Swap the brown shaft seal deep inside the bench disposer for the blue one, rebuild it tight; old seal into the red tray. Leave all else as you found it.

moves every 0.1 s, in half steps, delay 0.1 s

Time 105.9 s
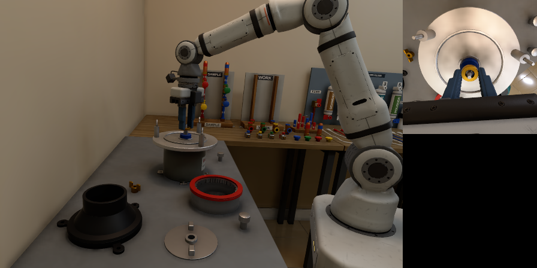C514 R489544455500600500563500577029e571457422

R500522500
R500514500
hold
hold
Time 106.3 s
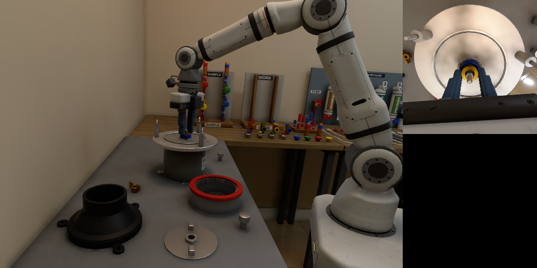C514 R489547455500600501563500577029e570457422

R500506500498500499540
R500504500498500499540
R500504500500500500540
R500496500500500500540
R500478500500500500540
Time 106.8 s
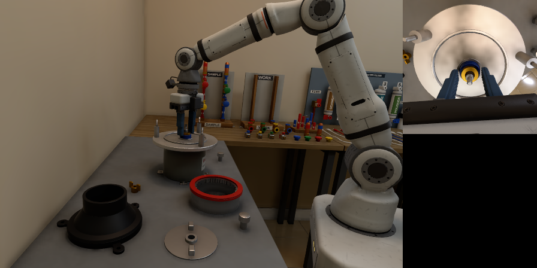C514 R489548455500600500563500577045e570457422

R500462500500500500540
R501440498499500502540
R501424491500498500538
R504424466500494500500
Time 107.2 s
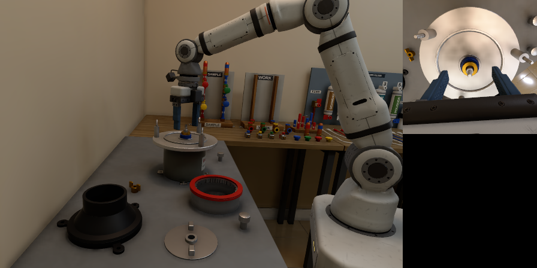C514 R489540455500600500563500577081e572456422

R506440434500490500500
R510468403500482500500
R513496385500474500500
R511520377498472499500
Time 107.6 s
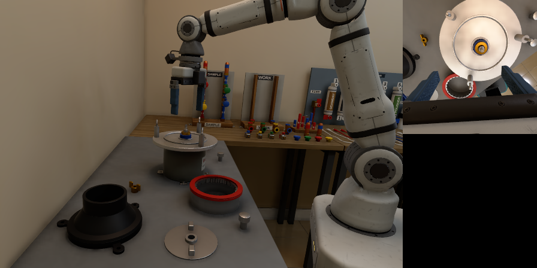C514 R491528439500600500555500584110e580452414

R513532378498472499500
R512540383500472500500
R511546384500470500500
R511552384498470499500
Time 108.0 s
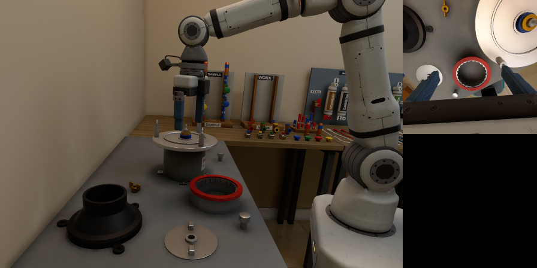C514 R493534417500600500539500592110e583451408

R512558387497470501500
R511562391497472501500
R512566394500472500500
R509574397500472500500
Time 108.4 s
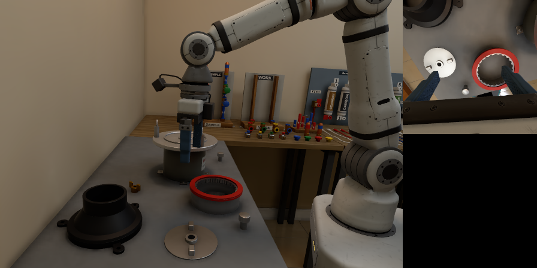C514 R496546392500600500518500598110e581452402

R510580403497472501500
R507584418497478501500
R506586434500486500500
R504574462500494500500
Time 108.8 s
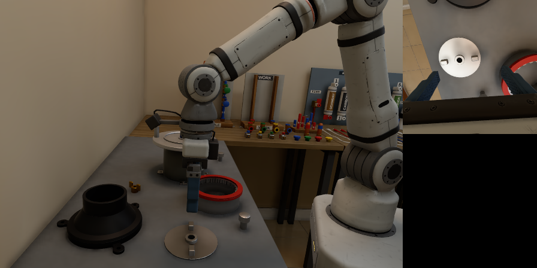C514 R498563372500600500498500600110e573455394

R502554487
R500528500
hold
hold
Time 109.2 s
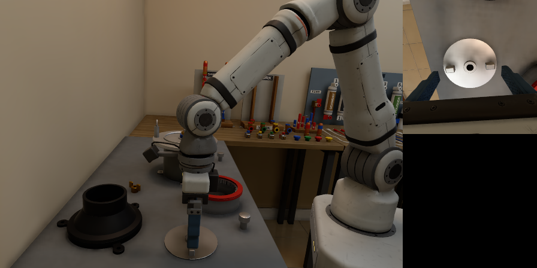C514 R498575367500600500495500600110e567459390

hold
hold
R500512500500498500500
R499526502500496500500
R499530502
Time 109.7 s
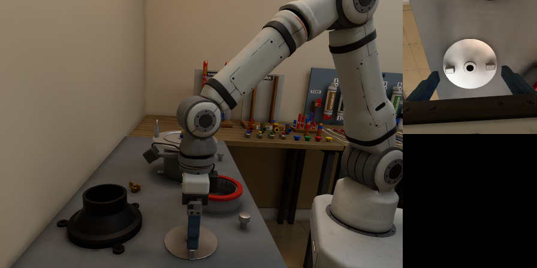C514 R498577367500600500494500600110e566459390

R500524500500498500500
R500514500
hold
hold
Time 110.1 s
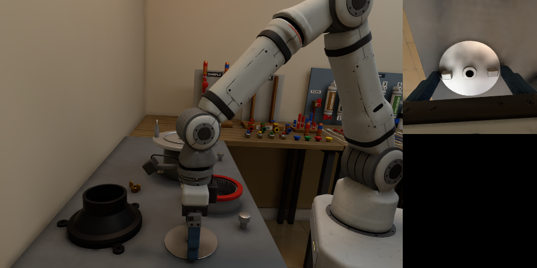C514 R498581367500600500493500600110e564461389

hold
hold
R500498500500500500460
R500498500500500500460
R500500500500500500460
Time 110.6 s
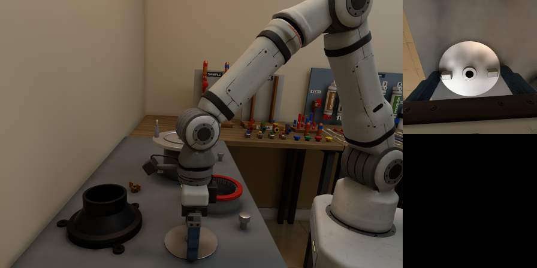C514 R498581367500600500493500600106e564460389

R500500500500500500460
R500500500500500500490
R500500500500500500490
R500498500500500500490
R500482500
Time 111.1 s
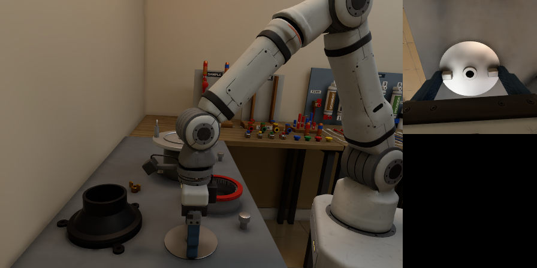C514 R498581367500600500493500600098e564460389

R501460503
R500432510
R498412521
R496398538
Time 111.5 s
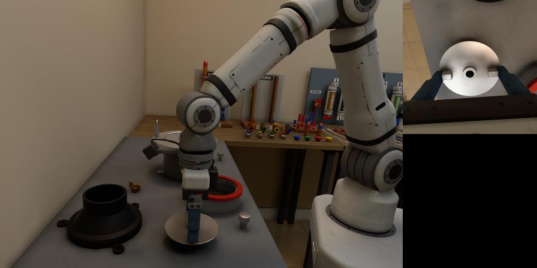C514 R498571369500600500493500600098e568458391

R494394559500502500500
R492402579
R490412593500502500500
R490426604
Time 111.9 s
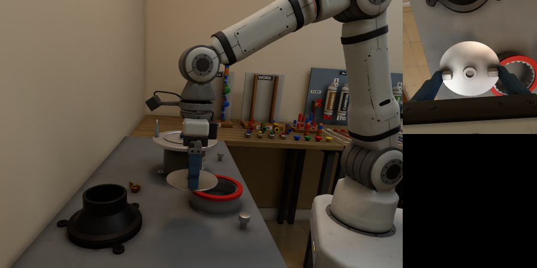C514 R497550382500600500494500600098e578453398

R489436611
R489446616500502500500
R487456619
R486464624
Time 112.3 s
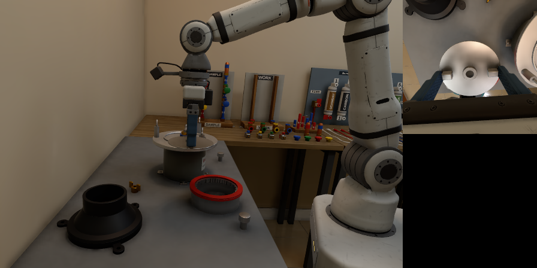C514 R495537406500600499495501600098e583451405

R487472626502502501500
R487480629
R487488629
R486498624
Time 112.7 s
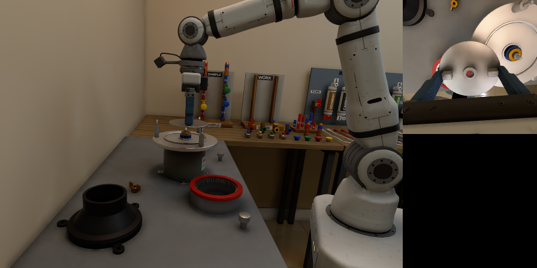C514 R491531436500600499496501600098e579452414

R488510613
R491520584503502499500
R494526552
R497520522
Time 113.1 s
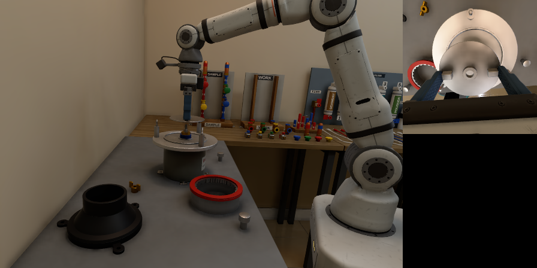C514 R490533453500600499497501600098e575455420

hold
hold
hold
R500502500
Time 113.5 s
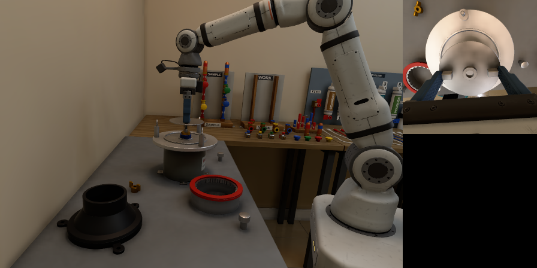C514 R489535455500600500497500600098e573456421

R498508499
R498514499
R500518500
R502520501
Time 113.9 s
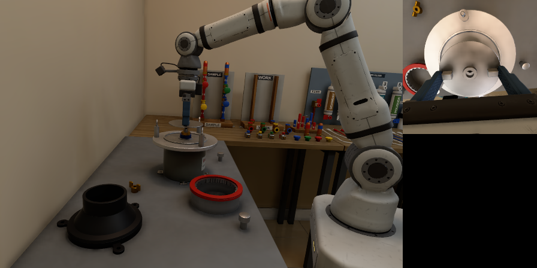C514 R489538455500600500497500600098e573456421

R500520500
R500520500
R501518498
R500514500
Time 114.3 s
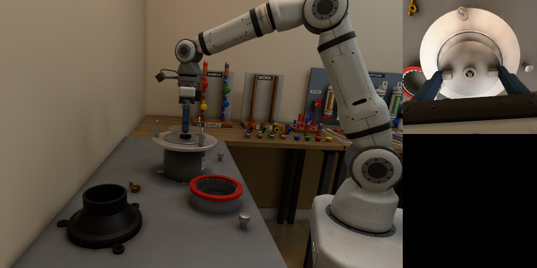C514 R489543455500600500497500600098e571457422

R500510500
hold
hold
R502506501500500500512
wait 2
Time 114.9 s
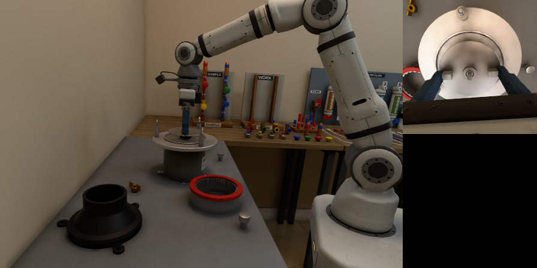C514 R489544455500600500497500600098e571457422

R500498500
R501480498
R498462496
R489444488500506500500
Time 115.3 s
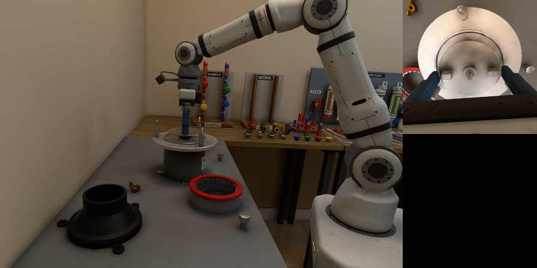C514 R489543455500600500497500600110e571457422

R474434470500514500500
R451442445500526500500
R430460421498536499500
R418484408498542499500
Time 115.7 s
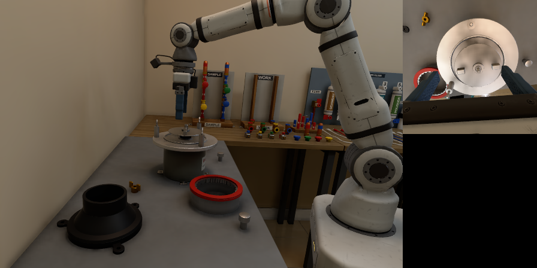C514 R484531449500600500508500600110e570457420

R414504405500544500500
R417522405500544500500
R423536411499540502500
R441552433499530502500
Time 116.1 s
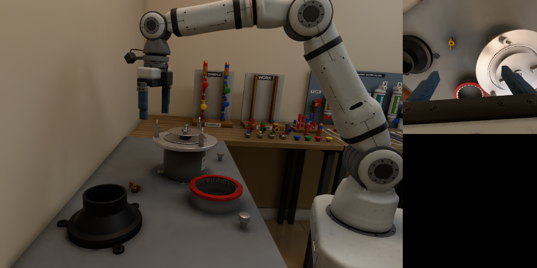C514 R464531426501600500542500591110e553466413

R462568457499518502500
R482590480
R495608494
R500616500
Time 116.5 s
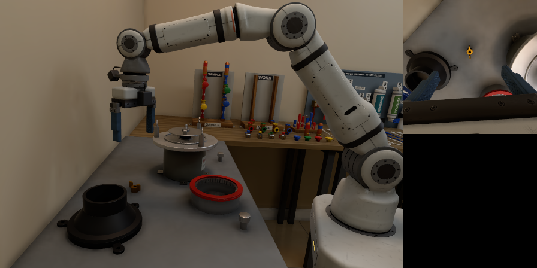C514 R457545418500600500552500585110e548470411

R502614501
R502590501
R503562499
R503530499
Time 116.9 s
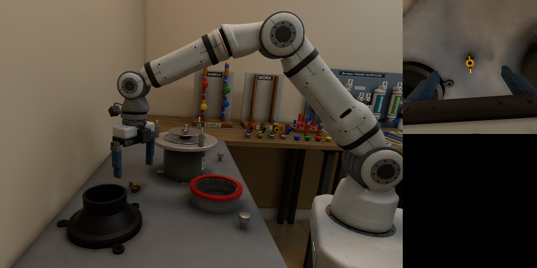C514 R456568418500600500552500586110e542475411

hold
hold
hold
hold
R500518500500502500460
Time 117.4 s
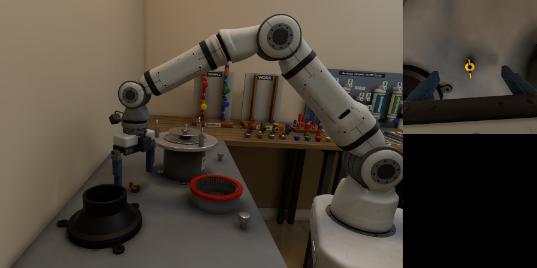C514 R457572418500600500552501586110e541476411

R500536500500504500460
R500544500500504500460
R500534500500500500460
R500520500500500500460
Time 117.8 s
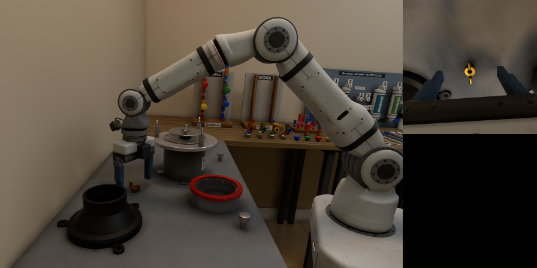C514 R457578418500600500554501584090e539478412

R500506500500500500460
R500500500500500500464
R500498500
hold
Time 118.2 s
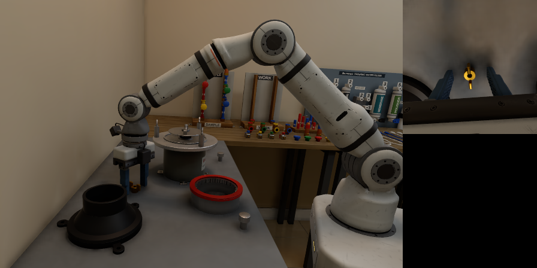C514 R457581418500600500553500585054e538479412

hold
R500498500500500500464
hold
hold
